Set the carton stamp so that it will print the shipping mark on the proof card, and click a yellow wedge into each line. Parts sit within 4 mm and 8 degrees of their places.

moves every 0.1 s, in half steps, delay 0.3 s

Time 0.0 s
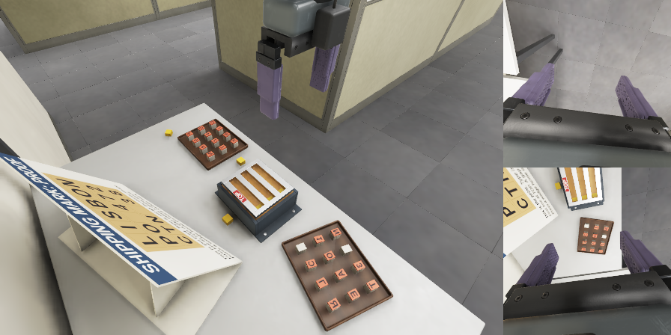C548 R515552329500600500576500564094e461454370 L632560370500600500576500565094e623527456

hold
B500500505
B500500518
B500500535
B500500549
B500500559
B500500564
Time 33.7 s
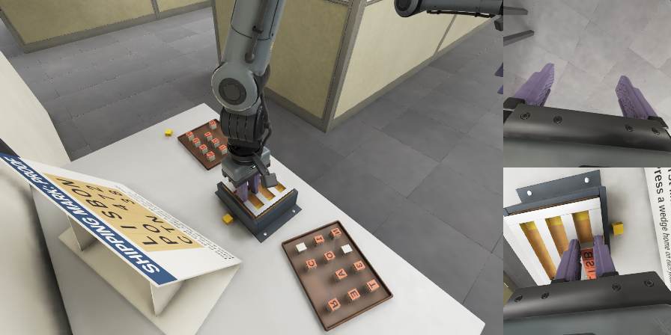C548 R495622337500600500424500435028e515479341 L666590402500600500549500587094e627558480

R489446528500502500508
R475448566
R461468598
R456496613500502500500
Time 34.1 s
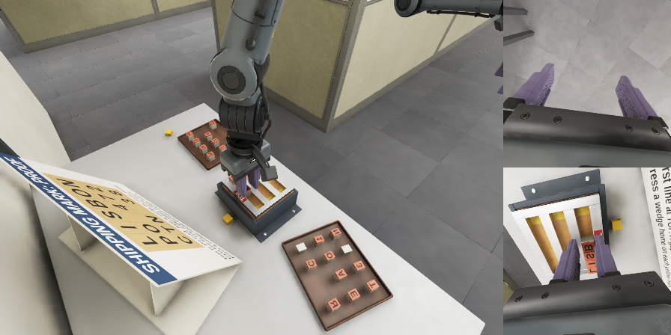C548 R495617338500600500424500435025e517476341 L666590402500600500549500587094e627558480

R455516619500504500500
R455522619
R455524619502502500500
R457526617
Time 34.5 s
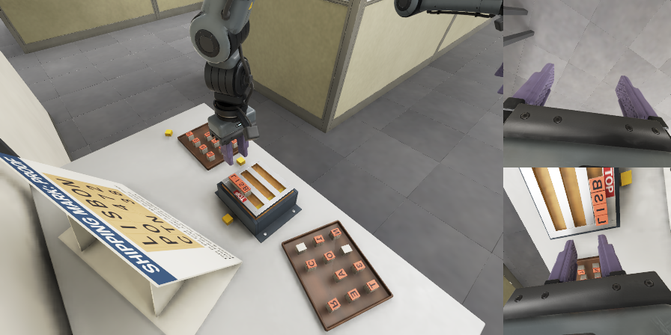C548 R486612360500600500422500437033e517474342 L666590402500600500549500587094e627558480

R455526619500502500500
R455526619500504500500
R455528617
R457532615500502500500
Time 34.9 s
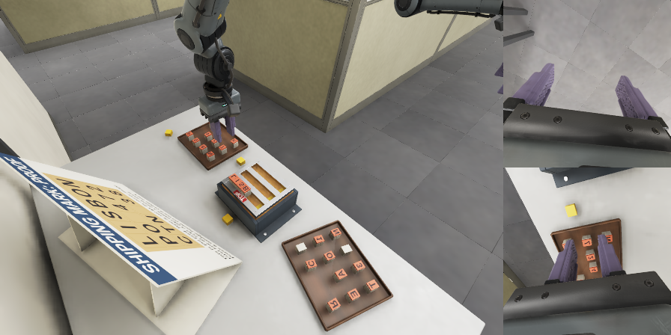C548 R477617387500600500422500438033e502488344 L666590402500600500549500587094e627558480

R463534600
R471538575500502500500
R482536543
R494528517
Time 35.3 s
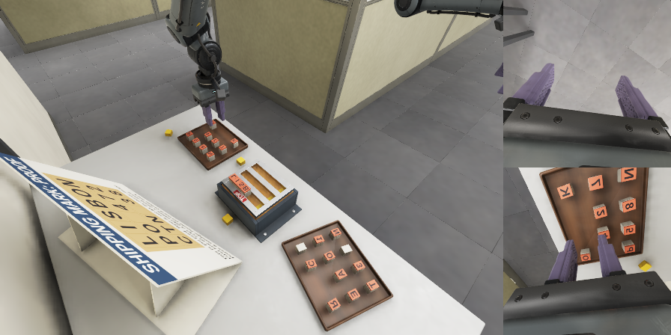C548 R467624413500600500420500440033e485505355 L666590402500600500549500587094e627558480

R500518502
R500510498
hold
hold
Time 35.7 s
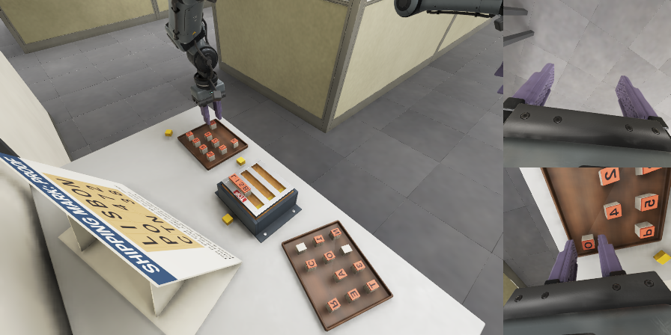C548 R464631421500600500420500440033e477515364 L666590402500600500549500587094e627558480

hold
R500512500
R500524500500498500500
R500526500
R500520502500500500478
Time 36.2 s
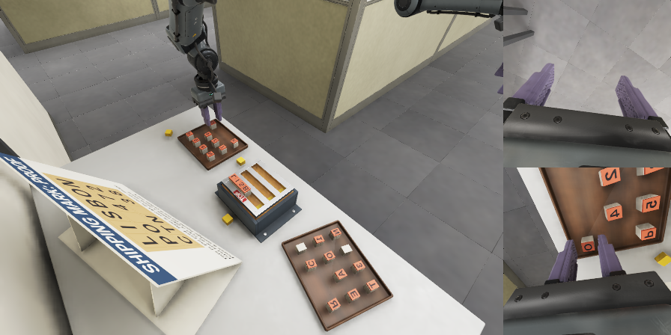C548 R464632421500600500420500440033e477515364 L666590402500600500549500587094e627558480

hold
R500502500
hold
hold
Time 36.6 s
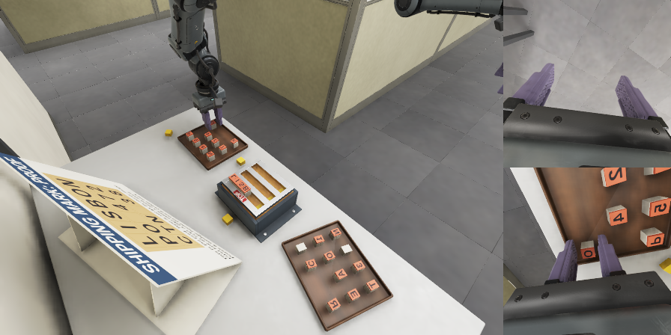C548 R464637421500600500420500440033e476518366 L666590402500600500549500587094e627558480

hold
R500494500
R501472496
R503444488
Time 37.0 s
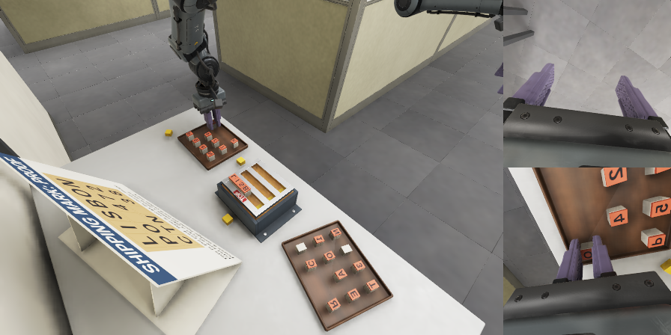C548 R464637421500600500420500440019e476518366 L666590402500600500549500587094e627558480

R513424462500500500490
R528416432
R537430410500498500500
R542452397
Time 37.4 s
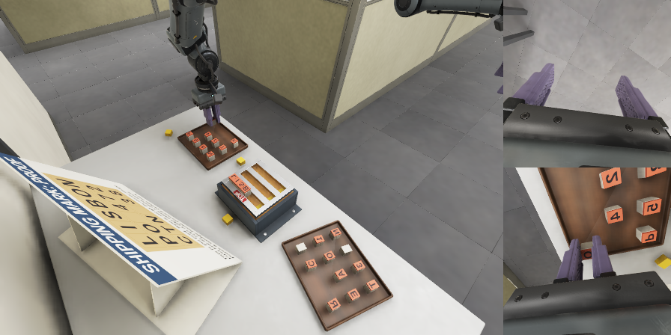C548 R464631420500600500420500440019e477514363 L666590402500600500549500587094e627558480

R546470389500498498500
R546476385
R546478385500498500500
R546480385500496500500
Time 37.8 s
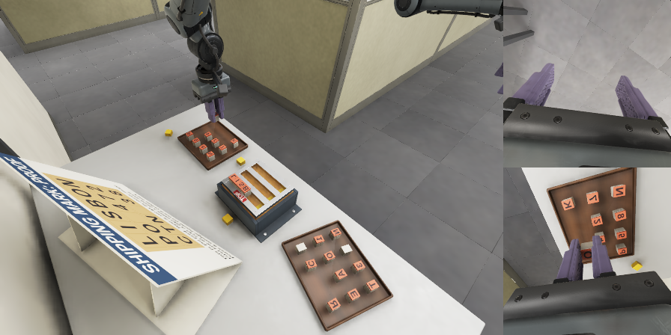C548 R471616402499600500421500439018e492497349 L666590402500600500549500587094e627558480

R546480385
R545480385500498500500
R546482385
R546488385500498500500
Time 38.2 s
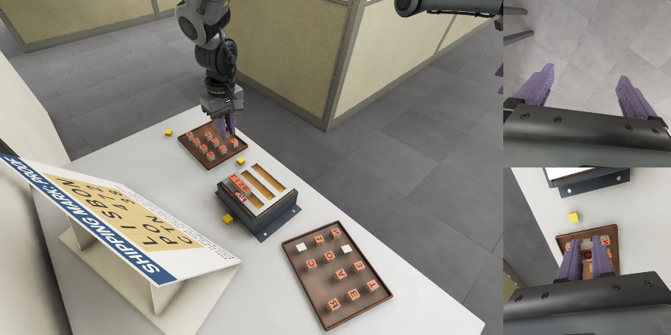C548 R481611376500600500422500437018e510480342 L666590402500600500549500587094e627558480

R544504389
R542522397498498500500
R529542429
R514554464
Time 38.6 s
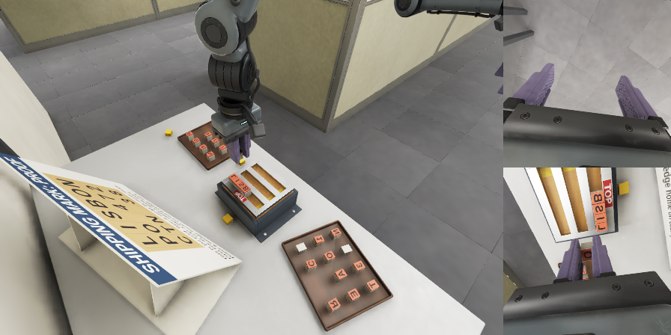C548 R492607350500600500423500436018e522469342 L666590402500600500549500587094e627558480

R505544489
R500528498
R500512500
hold
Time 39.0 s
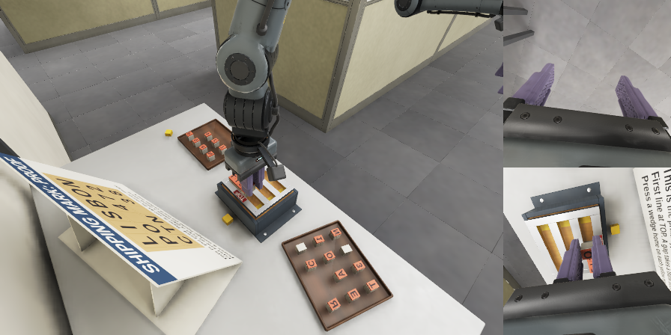C548 R498615334500600500423500436018e520473341 L666590402500600500549500587094e627558480

R500500500
hold
hold
R500502502
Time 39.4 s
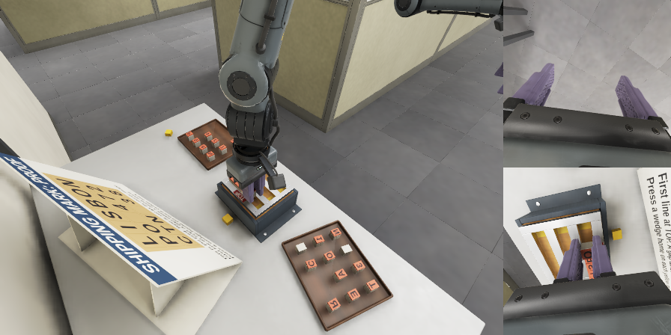C548 R498619334500600500423500436018e518476341 L666590402500600500549500587094e627558480

R498506502
R498510500
R500510500
R500512502
R498512502
R498508502
